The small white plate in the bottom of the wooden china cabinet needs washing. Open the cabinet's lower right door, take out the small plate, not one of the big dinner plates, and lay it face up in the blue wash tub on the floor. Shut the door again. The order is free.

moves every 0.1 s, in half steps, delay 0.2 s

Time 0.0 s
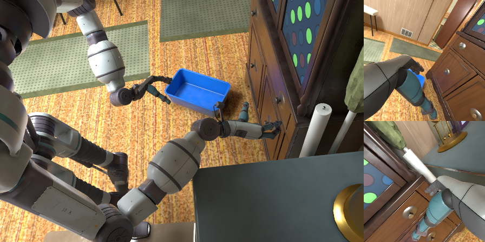C557 R542747408553540575577515438119t521486652i530630654m506630655e415719301 L443792483583555496501492400119t521513652i530370654m506370654e367680523

hold
Li499500500m500502500
Li497500500m500524498
Li494500500m500554482
Li493500499m502567454
Lm503549448
Lm502522462
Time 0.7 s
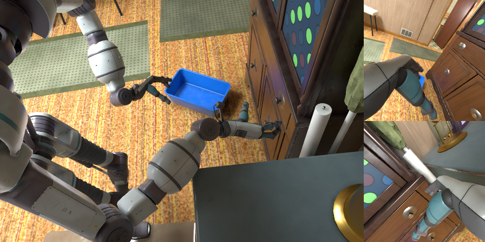C557 R542747408553540575577515438119t521486652i530630654m506630655e415719301 L443792483583555496501492400096t521514652i524372653m506424636e367680523

hold
Lm500502492
Li499501500m500500494
R485494503505498498500 L509502500495500497500t500497501i499504500
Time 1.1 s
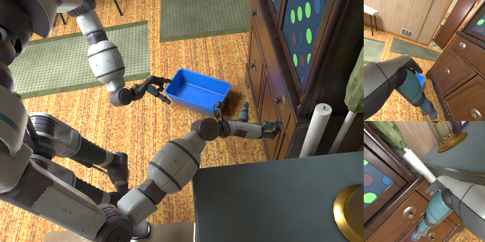C557 R542747408553540575577515438119t521486652i530630654m506630655e415719301 L443792483583555496501492400083t521514652i522375654m508446598e367680523

R462484506514492496500 L523504499485502494500t500493501i500507500
R438474509519488495500e454508467 L536506497478502490500t500490501i500507499
R421466513527484492500e441508462 L546506496473504487500t500489501i500507499
R413464513530482492500e428512464 L550508496467504486500t500490500i500507499
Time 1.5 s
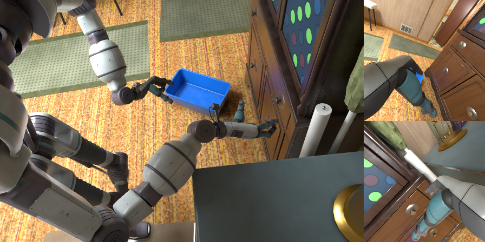C557 R535743409550533580580518443119t521486652i530630654m506630655e409721297 L448792482586551490499482402072t522507653i522384655m508445593e367679524

R407460510531482490500e404518483 L554508498464504487500t500489500i500508500
R409456499531484490500e388518495 L554508498466504488500t500489500i500510500
R412452490529486489500e385514497 L555504496466504488500t500489500i500511500
R414452477527488488500e379510503 L551504494465504492500t500489500i500511500
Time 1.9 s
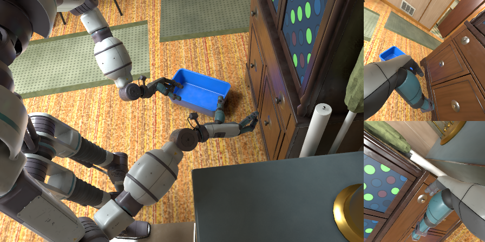C557 R515733412540511591588524458119t521486652i530630654m506630655e390724292 L460793481590536476493459409054t522494653i522394655m508445593e370678524

R416452469527490488500e378504505 L554504494465504492500t500490500i500511500
R420450459526494487500e383496503 L558500496465502492500t500490500i501511500
R422452454524494486500e386490503 L557502493464502494500t500491500i500505500
R425452449521496487500 L559500492463504496500t500496500i500501500
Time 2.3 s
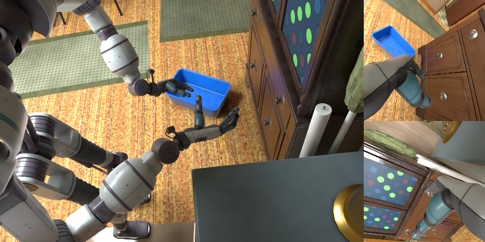C557 R497722405534491594592523469119t521486652i530630654m506630655e366724291 L472794479592522467487437423035t522481653i522407655m508446593e373679524

R427454443519498487500 L559498492464504498500t500495499i501508499m500500499
R428458437516498488500 L561496493462504502500t500501500i500502500m501500500
R430460433514500487500 L565496491463502505500t500498500
R433462431511500488500 L568494490465502505500t500496500i500503500
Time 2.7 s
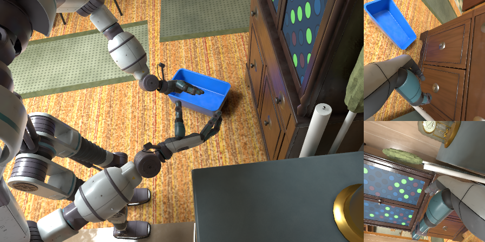C557 R481711393530477592595518474119t521486652i530630654m506630655e343720290 L485793477591509460484419444025t522475653i523414654m508446592e377679523

R434466429509502489500 L568494490465502505500t501486498i502513498m500500497
R435470424506502490500 L570490489464500507500t500498500i500499500m499500500
R434472422506504490500 L568490485465498510500
R435474420503504490500e410450497 L568488485465494510500
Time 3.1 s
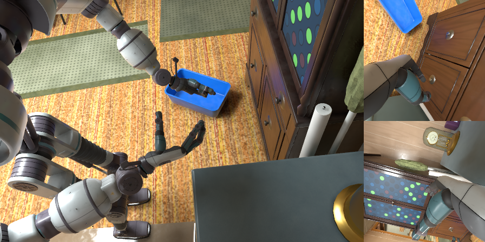C557 R466703377529470591596512473119t521486652i530630654m506630655e324711287 L500791474591501458487406469014t522467652i524420654m509446591e381681521

R436476418499504493500e414444493 L566486484466492508500m500500501
R437478416495504493500 L563486482467490506500
R437480416492504493500 L560484483467486506500
R436482418491504495500 L553484479468486505500
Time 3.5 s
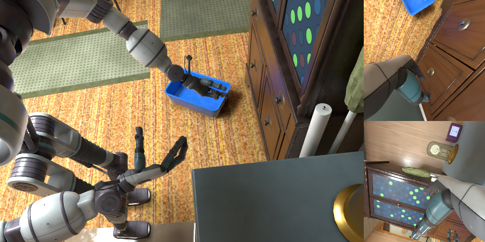C557 R454698362530469590595507471119t521486652i530630654m506630655e309702285 L512788471593496462493401491023t521472653i523412655m508446593e384685518

R437480421490504497500e426424488 L556480478469484503500
R444482432490504497500e436432496 L555478476467484502500
R456486448492502498500 L562468475466486499500e494552446
R475492467 L561466477469494501500e497552441
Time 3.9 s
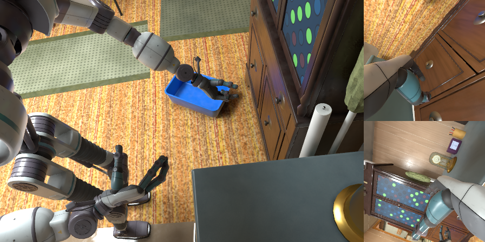C557 R440694345531476592595501468119t521486652i530630654m506630655e293686280 L525783467596491474495401515023t521472653i523412655m508446593e384693511

R492496486 L576444479475504500500e513542443
L564452483484514500500e525524459
R500504500500500500500 L547464490494518499500e530508480
L528476495499514497500
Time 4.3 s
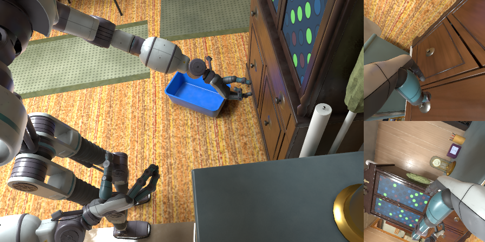C557 R436693339532478592595500467119t521486652i530630654m506630655e287678279 L541773462596487476496407537023t521472653i522412655m508446593e386704497

hold
hold
hold
hold
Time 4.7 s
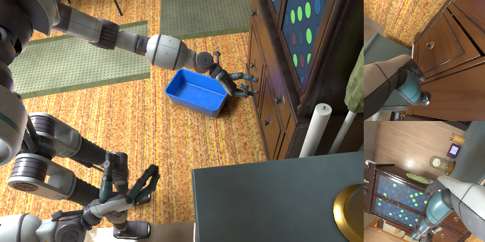C557 R435693339532478592595500467119t521486652i530630654m506630655e287678279 L544770461594486470498407537024t521472653i523412655m508446593e389704496

R500502500e503500495 L500506500
R498512499e506498481 L496516500501500503500e501506507
R498522499499502502500e510498469 L494528499e500514512
R498530499e511504467 L496534500e500526512
R500536500e513512473 L495542502e499536513
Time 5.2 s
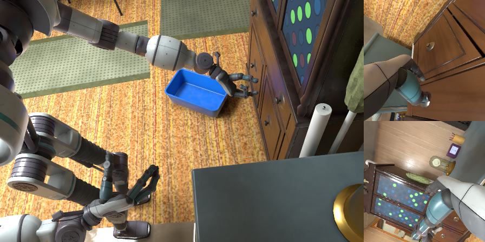C557 R435695339532479592594500467119t521486652i530630654m506630655e288678275 L544773461595487471499407537024t521472653i523412655m508446593e389706497

R499542502e515520474 L496544503500500500500e499540513
R499548502e515524477 L500546500e502546508
R500550500502500501500e517528478 L501550498e502550501
R501544498e514528483 L502544501e502546505
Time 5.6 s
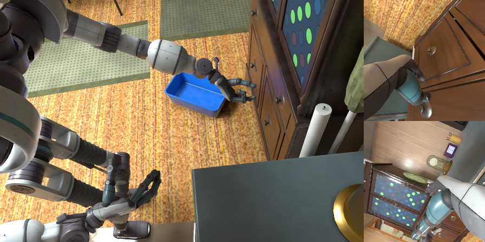C557 R435704340533479592594501467119t521486652i530630654m506630655e291682269 L542783461595488470499407537024t521472653i523412655m508446593e389715499

R500538500e511528485 L502536501e501540510
R500538500e510528487 L502536501e501538510
R500540500e510530487 L502538501e503540506
R500538500e510530487 L502536501e501540507
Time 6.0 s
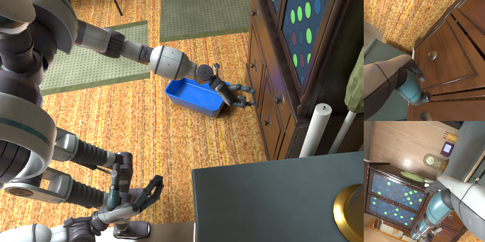C557 R435714339533479592594501467119t521486652i530630654m506630655e294688266 L543792461595487470499407537024t521472653i523412655m508446593e390724500

R500538500e510532487 L501538498e502540505
R500542500e511534488 L503538499e503542504
R502544501498500499500e511536488 L502542501e502544501
R502540501e510534490 L502540501e501540503
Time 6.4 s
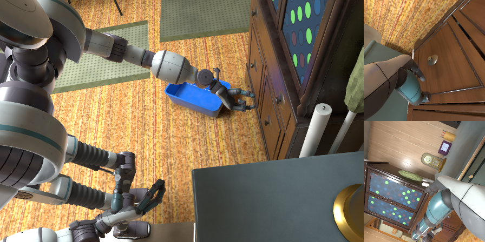C557 R435722339533479592594501467119t521486652i530630654m506630655e296694263 L543801461595487470499407537024t521472653i523412655m508446593e390733502

R500536500e509532489 L501536498e503538504
R500540500e510532490 L501538498e501540503
R501544498e511536488 L500544500e500542500
R501544498e511536488 L502544501e501542498
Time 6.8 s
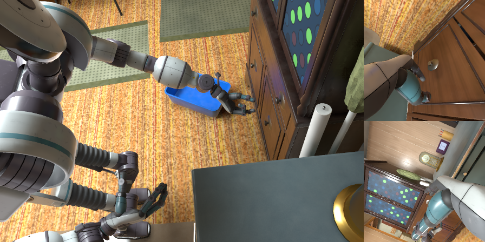C557 R435731340533479592594501467119t521486652i530630654m506630655e298701260 L543809461595487470499407537024t521472653i523412655m508446593e390742502

R500540500e511534488 L502538501e502540501
R500542500e513536489 L502540501e501540498
R500540500e511534488 L500540500e502538501
R500542500e513534489 L501542498e500540500
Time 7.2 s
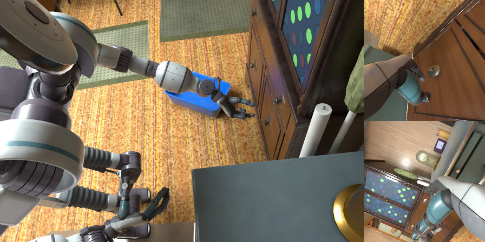C557 R435739339533479592594501467119t521486652i530630654m506630655e300707259 L544817461595487470499407537024t521472653i523412655m508446593e390749502

R502544501e514536487 L502542501e503542499
R502544501501500498500e514536487 L500542500498500499500e500542500
R500542500e515534485 L500542500e502540501
R500542500e515530485 L502540501e502538501
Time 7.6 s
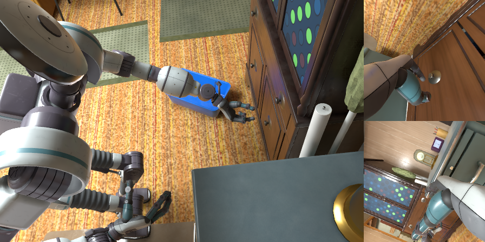C557 R435750340533479592594500467119t521486652i530630654m506630655e303716255 L544828461595487470499407537024t521472653i523412655m508446593e391760502

R500540500e515528485 L502538501e502538501
R500538500e516526484 L503536499501500498500e502536505
R500532500e515524481 L502530501e502532513
R502522501e515518481 L502522501e503524515
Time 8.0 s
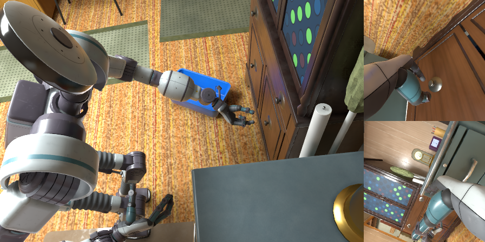C557 R435759340532478592594500467119t521486652i530630654m506630655e306723252 L544836461595486470498407538024t521472653i523412655m508446593e391768503

R501514498e515510481 L500512500e501514510
Re513502485
R500502500 L500502500
L500502500
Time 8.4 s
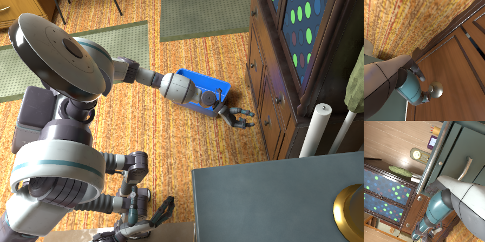C557 R436763339532478592594500467119t521486652i530630654m506630655e309725248 L544840461594486470498407537024t521472653i523412655m508446593e392771505

hold
hold
L517506494491500500500
L536510486482500499500
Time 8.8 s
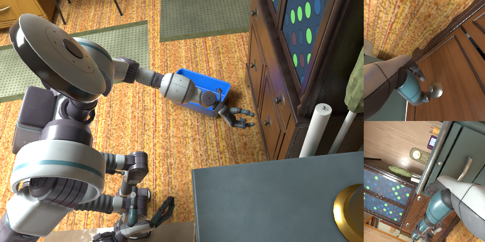C557 R436763339532478592594500467119t521486652i530630654m506630655e309725248 L544840461594486470498407537024t521472653i523412655m508446593e392771505

L545510482478500499500
L548506483478498499500
L549504482482498499500
L548500483488500500500t500498500i500501500
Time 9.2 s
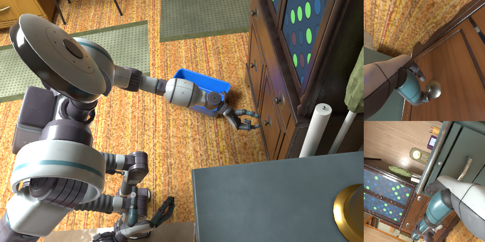C557 R436763340532478592594500467119t521486652i530630654m506630655e309725248 L553841458594481473497414551023t521472653i523412655m508446593e397780492

L542498487t500494500i500504500
L533496491497500501500
L517498494t500495500i500505500
Lt500496500i500504500
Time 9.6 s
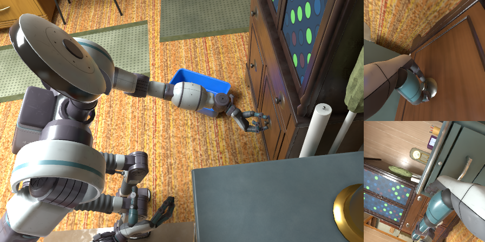C557 R436763339532478592594500467119t521486652i530630654m506630655e309725248 L562841455594479474497417556018t521468653i523415655m508446593e405782487

Lt501495500i501504500
Lt501495500i501505500
Lt501500500
Li501506500
Li501507500
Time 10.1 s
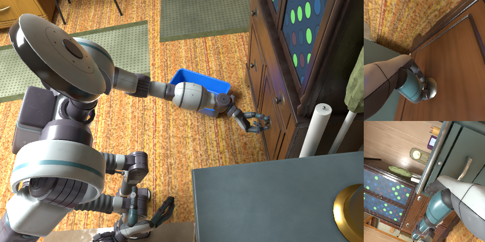C557 R436763339532478592594500467119t521486652i530630654m506630655e309725248 L562841455594480474498417556014t521466654i523417655m508446593e406782487

hold
Li501508499
Li501509499
Li501509499
L510494503i501509499
Li501510499
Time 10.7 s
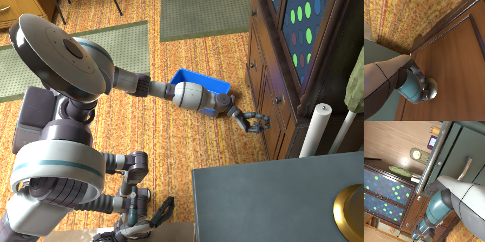C557 R436763339532478592594500467119t521486652i530630654m506630655e309725248 L562841455594480473499417556014t521468654i523422656m508446593e406782487

L510494503i501511499
L503494502500496496500i502512499
L495494502501494494500t500493499i502512497
L487496499501494494500t502482495i504521492m500500497
L480496498501494494500t502473492i505530487m500501496
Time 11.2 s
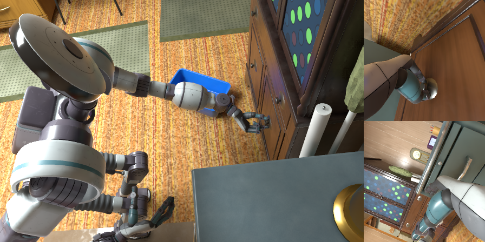C557 R436763339532478592594500467119t521486652i530630654m506630655e309725248 L562841455594480474498417556012t521468654i523425657m508446593e405782487

L472498496501492494500t502470490i506534485
L464500491502488492500m500500496
L450500483503484486500m500500496
L438500472505480482500t502471490m500500496
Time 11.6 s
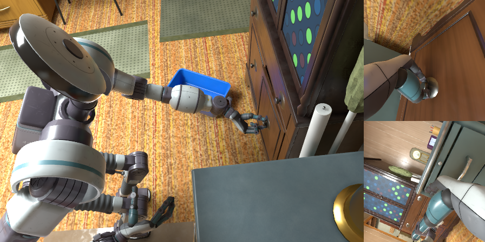C557 R436763339532478592594500467119t521486652i530630654m506630655e309725248 L557841454595476479492417555008t523465653i526427656m508446589e397785484

L431500464505478482500t502473492i505529488m500500496
L434500458507478483500t502470490i506531486m500500496
L448498462506480485500t501471490m500500496
L462498470507486488500i506530487m500500497
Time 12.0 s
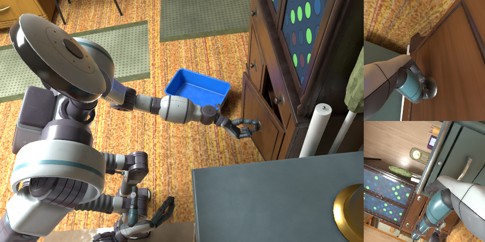C557 R436763340532478592594500467119t521486652i530630654m506630655e309725248 L546841449594468489478417551007t523465653i524429656m508446584e384791472

L481496485504492493500m500499497
L493496496
hold
hold
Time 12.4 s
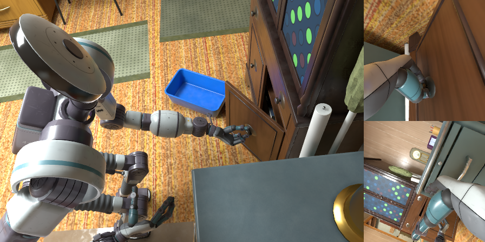C557 R436763339532478592594500467119t521486652i530630654m506630655e309725248 L538841444592462497467417545006t523464653i524430655m508445580e372796452

Lt499479493i503517494m500499500
L502496501t499489498i502505498m500502513
Lt498513503i499477503m499494543
Lt498536502i501453501m497455570
Lt498542500i503446499m496434561
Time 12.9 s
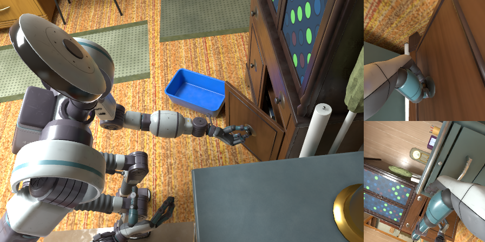C557 R436763339532478592594500467119t521486652i530630654m506630655e309725248 L538841444592462497467417545006t524464654i525427656m510448595e372796453

Lt500535497i505464496m498433531
Li505483496
Lt500511497m501482499
hold
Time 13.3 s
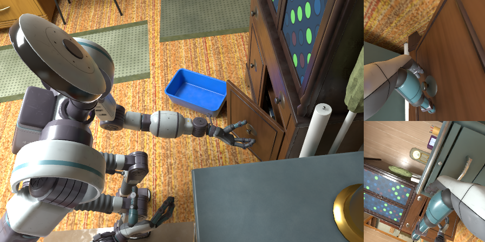C557 R436763339532478592594500467119t521486652i530630654m506630655e309725248 L538841444592461498466417545112t522508653i528374655m505377655e373796452

L497500501t500497501i500499500m501501500
L478500502t500492501i500503500m500507500
L456500505t500488501i500506500m500511500
L431498516503502502500t500488500i500509500m500511500
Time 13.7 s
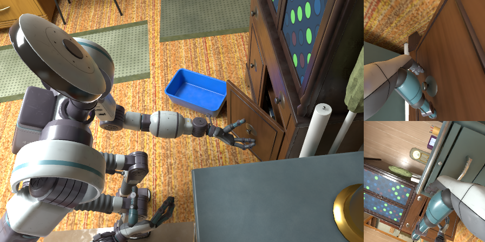C557 R436763339532478592594500467119t521486652i530630654m506630655e309725248 L537841444592461498466417545117t522510653i530374655m506372655e372796452

L414498530507504504500t500489500i500509500m500511500
L413498552512510507500t500489500i500510500m500511500
L424498574516514512500t500489500i500510500m500511500
L437496588522518514500t500489500i500510500m500511500
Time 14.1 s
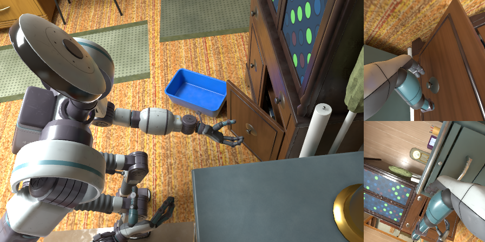C557 R436763339532478592594500467119t521486652i530630654m506630655e309725248 L522841448593464494470415543090t522496653i529385655m506386655e360793456

L442496591523520515500t500496500i500510500m500511500
L444494592522520517500t500497500i500509500m500505500
L443496597522520517500t500498500i500504500m500504500
L456494595524520518500i500503500
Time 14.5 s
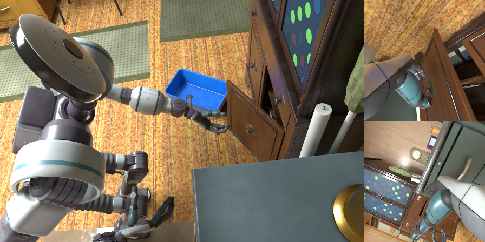C557 R436763339532478592594500467119t521486652i530630654m506630655e309725248 L506841468595479475487405529065t522485653i529399655m506400655e350772494

L473494593526520519500t500499500
L499494587524522518500t500494499i500506499m500503499
L524496580524522518500t500499500i501500500m500500499
L548496573524520518500m500499500
